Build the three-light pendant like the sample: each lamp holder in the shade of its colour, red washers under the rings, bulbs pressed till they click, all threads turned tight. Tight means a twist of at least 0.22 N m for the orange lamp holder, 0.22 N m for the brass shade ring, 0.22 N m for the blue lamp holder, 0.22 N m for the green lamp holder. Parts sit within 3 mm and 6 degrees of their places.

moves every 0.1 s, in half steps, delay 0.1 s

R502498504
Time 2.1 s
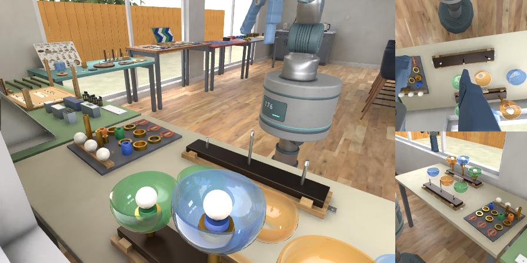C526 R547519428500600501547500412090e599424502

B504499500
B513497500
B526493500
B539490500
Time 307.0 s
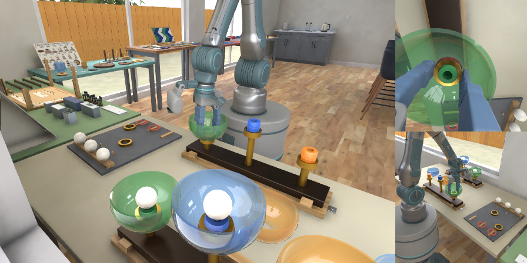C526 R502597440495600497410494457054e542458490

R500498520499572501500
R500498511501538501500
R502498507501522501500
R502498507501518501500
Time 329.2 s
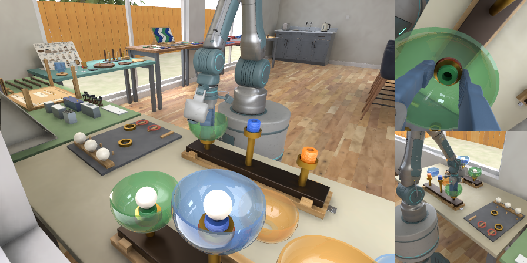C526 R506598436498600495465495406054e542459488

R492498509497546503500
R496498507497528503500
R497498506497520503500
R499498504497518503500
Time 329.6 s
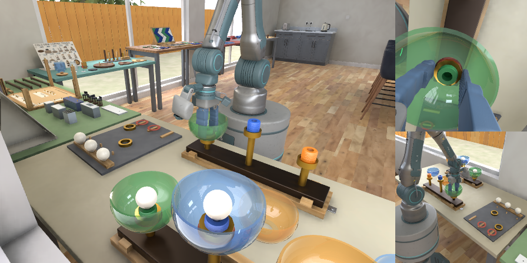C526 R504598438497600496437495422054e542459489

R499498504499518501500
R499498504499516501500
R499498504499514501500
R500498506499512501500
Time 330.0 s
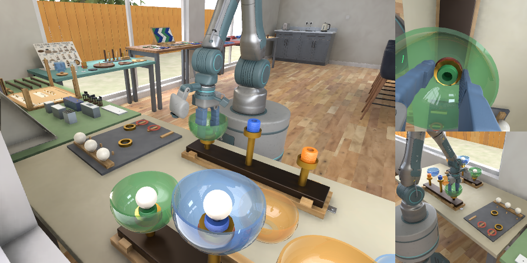C526 R503598438496600496428495431054e541459489

R502498504499510501500
hold
R501498501500500500500
hold
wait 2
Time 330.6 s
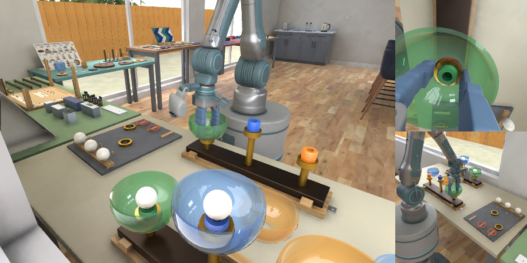C526 R503598438496600497425495434054e541459489

hold
R500498503500502500500
R500498503500506500500
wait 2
R500498503500502500510
R500498503500502500508
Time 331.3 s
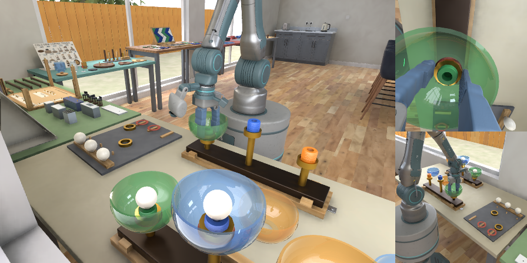C526 R503598438496600497424495435054e541459489

hold
hold
R503494503
R503472503
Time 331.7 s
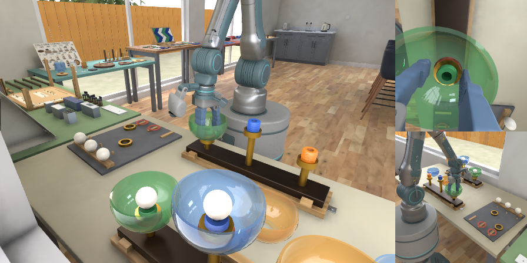C526 R503598438496600497423495436062e541459489

R500446503
R500416503
R499402501
R483410500
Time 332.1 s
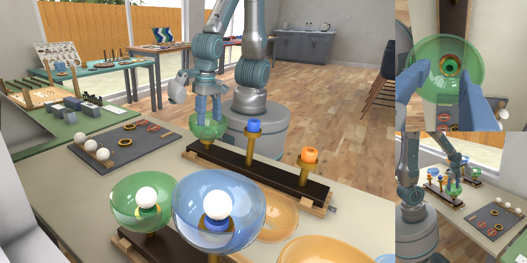C526 R503584438496600496423494436062e547456496

R462432497500498500500
R429462490501496499500
R405488486501496499500
R395508485501496499500
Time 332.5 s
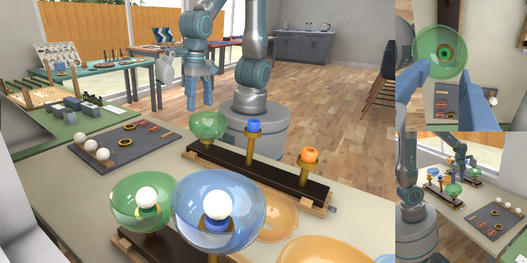C526 R492572437496600497424495435062e548456500

R394518487503494500500
R395524488501494501500
R396528487500494500500
R399530487500494500500
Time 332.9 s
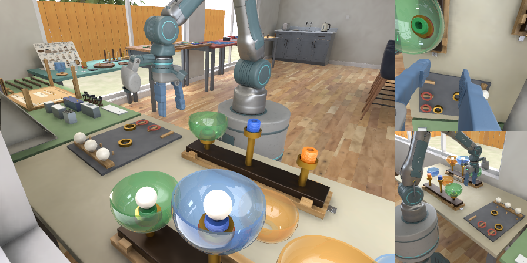C526 R469577433498600498427497432062e533461489

R396534487501494501500
R398534488501494501500
R399534487501494501500
R399536487
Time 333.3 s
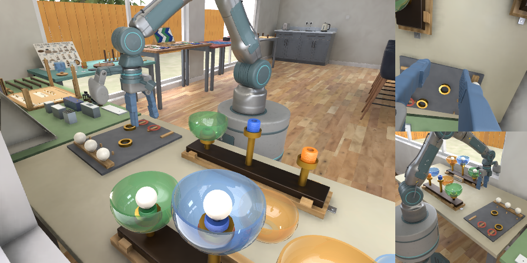C526 R446584430500600499430499428062e515471481

R398538485499496501500
R399538487500494500500
R405538486501494501500
R421538487
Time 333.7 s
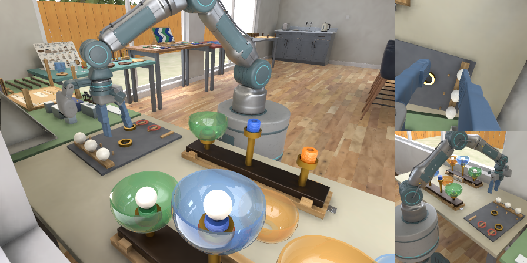C526 R424593427501600500433500426062e498485474

R442534491500498503500
R469526495
R491520497
R503512500
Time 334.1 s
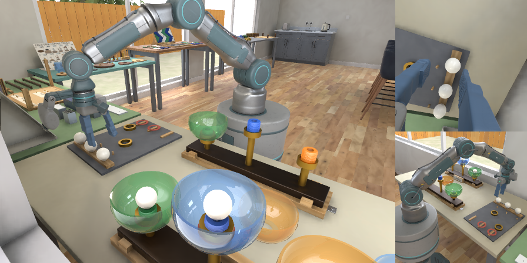C526 R413600425500600500434500425062e489497471

R503506500
R501502501
hold
hold
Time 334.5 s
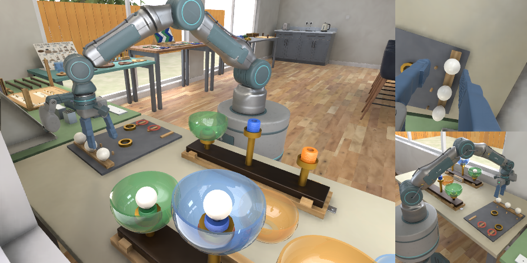C526 R413602425500600500434500425062e488498470

R501498501
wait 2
R501518501500500500492
R500540503
R500550503
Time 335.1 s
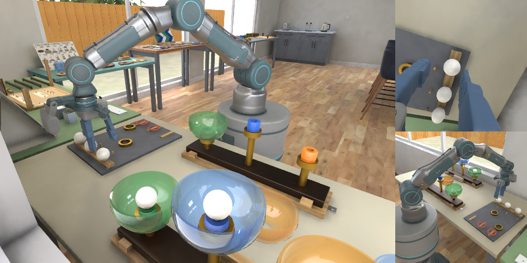C526 R413605425500600500434500425060e488499470

R501546501
R501536501
R501522501
R501512501
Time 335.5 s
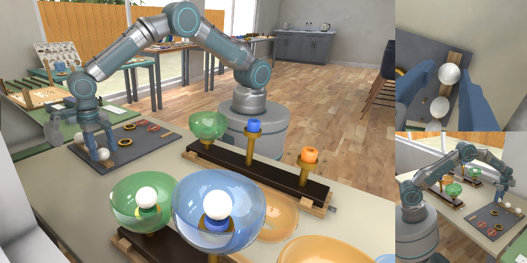C526 R413614425500600500434500425054e485503469

R501506501
hold
hold
hold
R506500503
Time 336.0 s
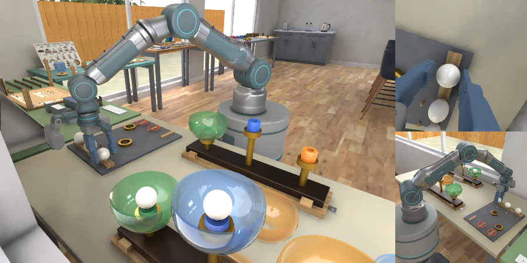C526 R413616425500600500434500425054e485505468

R507502504
hold
hold
hold
R501498501500500500477
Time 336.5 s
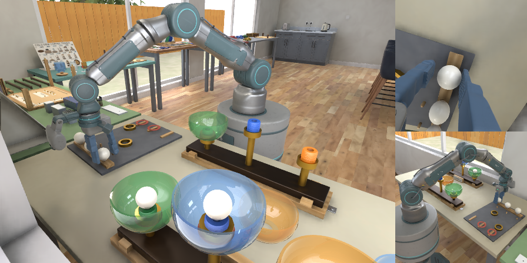C526 R414617425500600500434500425054e485504468

hold
hold
hold
hold
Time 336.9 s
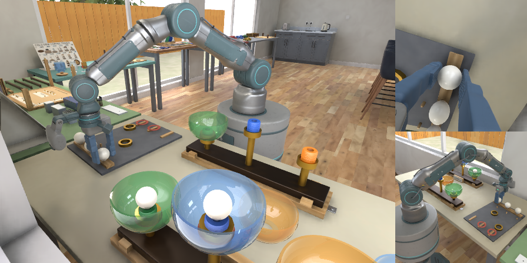C526 R414617425500600500434500425040e485504468

hold
R501486501
R501470501
R511446503
R527426504
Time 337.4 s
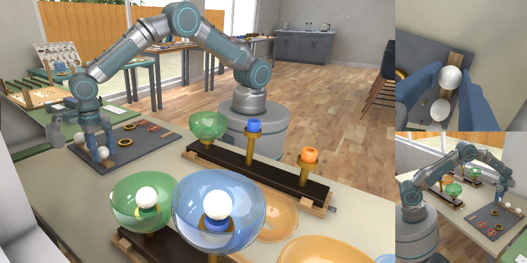C526 R413614425500600500434500425040e485503469

R548418507
R570426511
R585438515
R594446515
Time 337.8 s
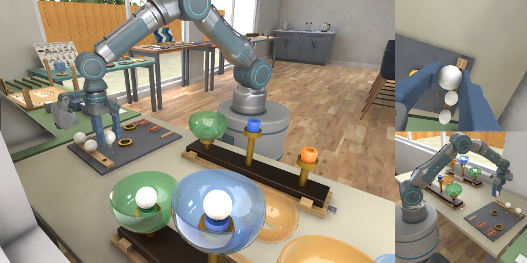C526 R423598427499600500434499425040e495489473

R596452515
R596456515500500497500
R599460515
R601462516
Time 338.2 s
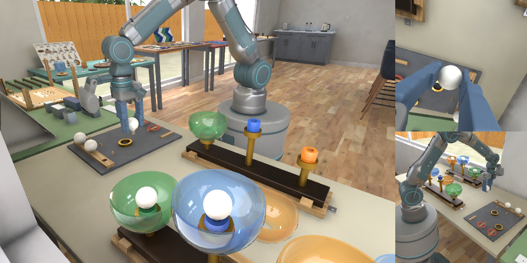C526 R443588430499600500434499425040e511474478

R604464516
R604466516
R602468515
R602468515
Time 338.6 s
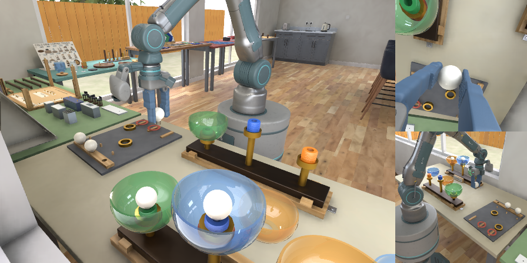C526 R465580433499600500434499425040e527464486

R604470516
R604472516
R601478516
R599486515
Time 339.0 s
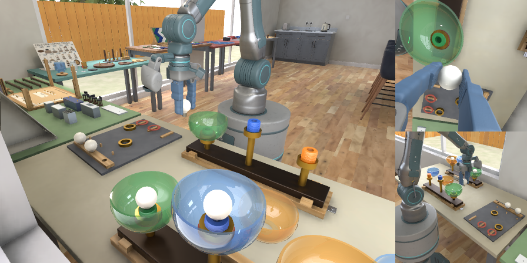C526 R487574436499600500434499425040e542457495

R582504512
R551524507
R524542504
R507552501
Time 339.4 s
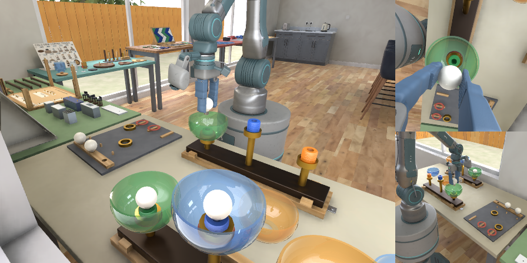C526 R504575439499600500434499425040e550455501

R503546503
R501530501
R503516503
R501508501
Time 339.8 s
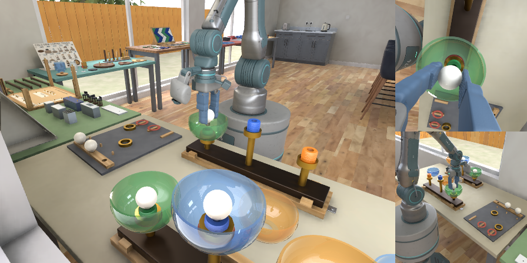C526 R505585439500600500434500425040e547456496

hold
R501500501
hold
hold
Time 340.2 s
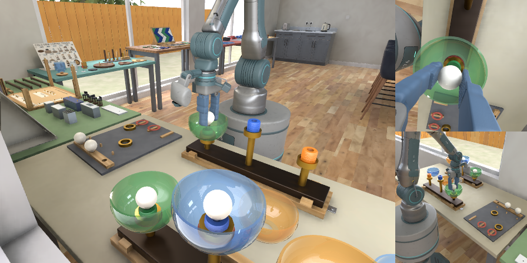C526 R505587439500600500434500425040e546457495

R500498503
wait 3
R501502501
R501504501
R500508503
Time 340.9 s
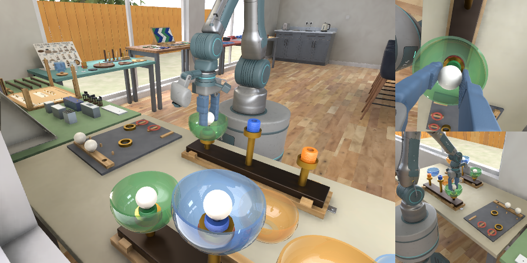C526 R505587439500600500434500425040e546457495

R500508503
R501510501
R501508501
R501508501
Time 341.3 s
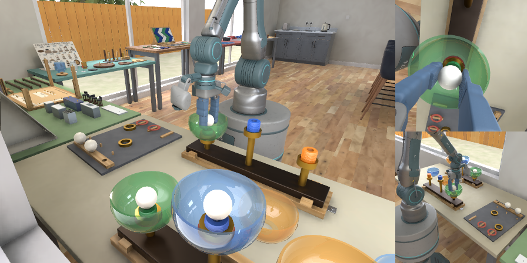C526 R505590439500600500434500425040e545457493

R500508503
R500510503
R501510501
R501514501
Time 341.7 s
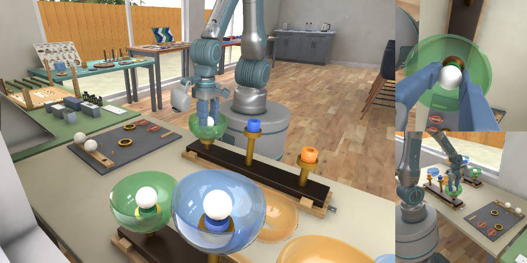C526 R505591439500600500434501425040e544458492

R501518501
R501524501
R501526501
R501498501500500500500
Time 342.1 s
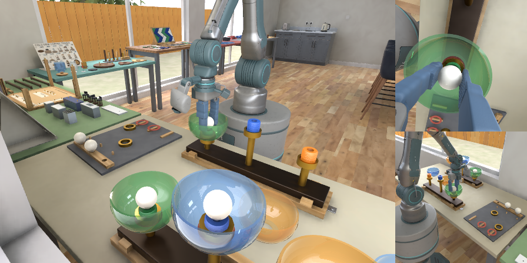C526 R505591439501600501434501425040e543458491

R501498501499500501500
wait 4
R501494501
R501492501
hold
hold
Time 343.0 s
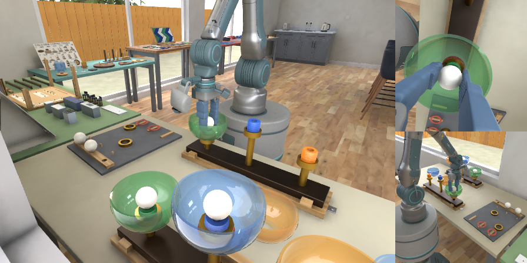C526 R505591439500600501434501425040e544458492

R501498501
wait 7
R501498501500500500513
hold
hold
hold
hold
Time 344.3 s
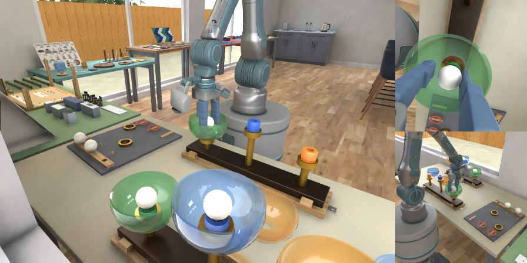C526 R505591439500600501434501425053e544458492

hold
R503492503
R501468501499500501500
R500438503
R501410501
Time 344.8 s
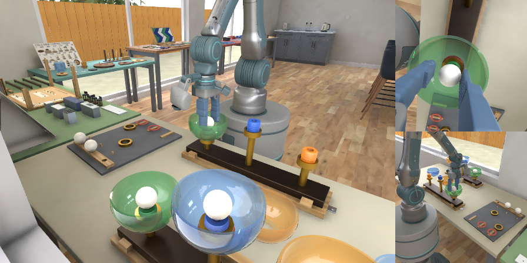C526 R505587439500600500434500425053e545457493

R506400494
R519404474
R534420453
R550450431
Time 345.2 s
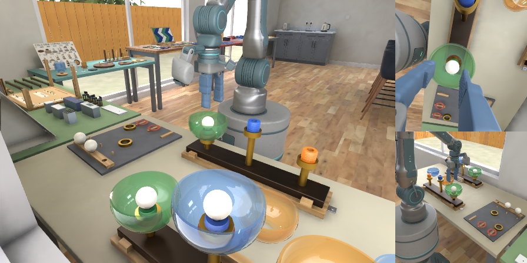C526 R508567435499600500434500425053e553455503

R559476418499500499500
R565496412
R565508412
R565518412
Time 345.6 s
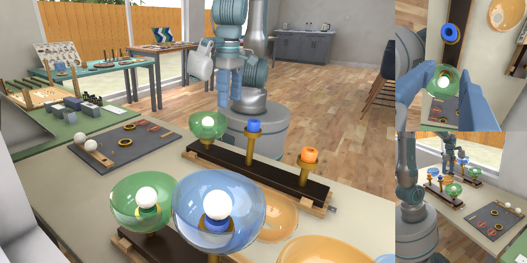C526 R520563417499600500434500425053e553456498

R563524414
R563528414
R562532415
R561538417
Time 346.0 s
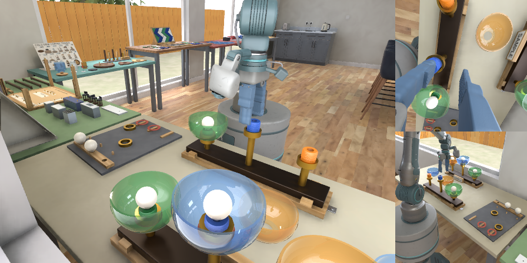C526 R533568398499600500434500425053e552459483

R558544420
R556552424
R554562430
R544576440
